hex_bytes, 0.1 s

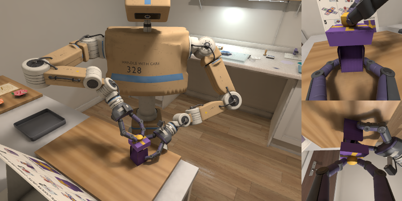R -43 515 589, 57 65 -50, 66 0 75, 23, tips 0 -19 146, 0 20 146. L -25 611 596, -76 31 -58, -61 0 80, 52, tips 0 35 146, 0 -34 146. Base. Camera 1530, 1 51 86, 100 -1 0

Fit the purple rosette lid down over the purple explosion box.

80B7F580F800800800EE7800800800800800800800800800800800800B41800800800800800800800800800
